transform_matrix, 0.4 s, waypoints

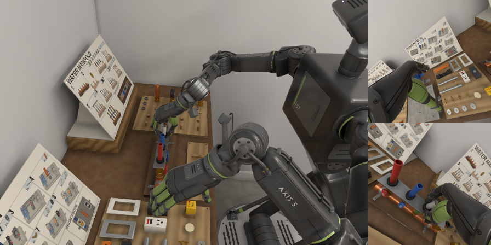R 545 -108 948, 2 0 -100, 100 -3 2, 20, tips 14 28 124, 24 63 125, 6 64 125, -10 42 56, -22 42 51. L 519 299 1113, 0 0 -100, -100 0 0, 96, tips 15 12 123, 21 -106 124, 4 -106 125, -13 -107 122, -28 -104 102. Base. Camera 584 650 1635, -11 -76 -64, -99 8 8
right matrix: 0.031 0.999 0.022 0.545 1.000 -0.031 -0.005 -0.108 -0.004 0.022 -1.000 0.948; gripper: 0.020; thumb: 0.014 0.028 0.124; index: 0.024 0.063 0.125; middle: 0.006 0.064 0.125; ring: -0.010 0.042 0.056; little: -0.022 0.042 0.051
left matrix: 0.000 -1.000 -0.002 0.519 -1.000 0.000 0.000 0.299 0.000 0.002 -1.000 1.113; gripper: 0.096; thumb: 0.015 0.012 0.123; index: 0.021 -0.106 0.124; middle: 0.004 -0.106 0.125; ring: -0.013 -0.107 0.122; little: -0.028 -0.104 0.102
base: 0.000 0.000 0.000

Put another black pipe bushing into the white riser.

right matrix: 0.032 0.999 0.023 0.545 0.999 -0.032 -0.004 -0.108 -0.003 0.023 -1.000 0.942; gripper: 0.006; thumb: 0.016 0.041 0.121; index: 0.023 0.057 0.123; middle: 0.006 0.057 0.123; little: -0.021 0.041 0.052
left matrix: 0.000 -1.000 -0.001 0.519 -1.000 0.000 0.000 0.299 0.000 0.001 -1.000 1.113
